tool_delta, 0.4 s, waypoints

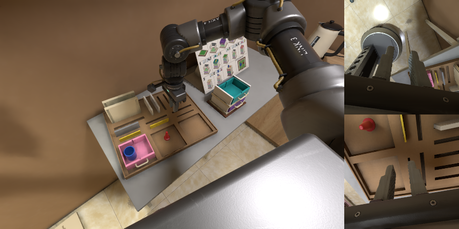R 6 514 437, 1 100 0, -50 0 87, 22. L -496 293 80, 0 100 0, 9 0 100, 26. Base. Camera 641, 0 79 61, 100 0 0

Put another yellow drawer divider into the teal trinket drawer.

R559515538500501503500 L500500500501500501500 B500500501
